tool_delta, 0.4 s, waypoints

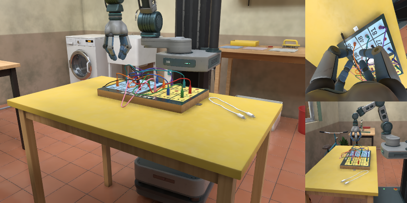R -164 171 1222, 1 100 0, 93 -1 -37, 33, tips 0 -26 157, 25 0 157, 0 26 158, -26 0 158. Base. Camera 349, 0 31 95, 100 1 0

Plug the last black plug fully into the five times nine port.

R477444525501500444501t500500500i500500500m500500500r500500500 B500500500
